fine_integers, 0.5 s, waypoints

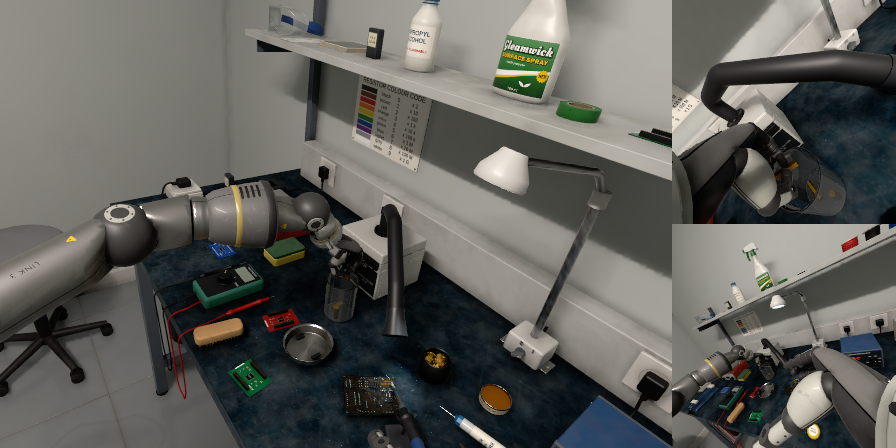R 519 -162 356, -4 90 -44, 100 4 -2, 81, tips 13 -10 103, 18 89 104, 3 90 105, -11 90 102, -24 88 86. L 899 262 104, 0 0 -100, -100 -1 0, 0, tips 15 -30 90, 15 -47 92, 6 -37 56, -8 -34 50, -18 -34 45. Camera 410 -266 646, 56 66 -50, 80 -60 10
51897,-16184,35558,-15087,-15480,-9186,8060,1252,-1035,10329,1775,8898,10428,330,8962,10528,-1055,8989,10218,-2367,8784,8576,89906,26170,10350,-22315,22106,47,0,1475,-3026,9000,1548,-4671,9154,556,-3727,5594,-805,-3437,5011,-1790,-3394,4538

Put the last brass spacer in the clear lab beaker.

51889,-16160,35550,-15078,-15481,-9181,8060,1252,-1034,10329,1776,8898,10428,330,8961,10528,-1056,8989,10218,-2367,8783,8577,89911,26199,9294,-22224,22173,50,4,1455,-3267,8828,1545,-4469,9003,554,-3737,5598,-812,-3451,4993,-1746,-3391,4584
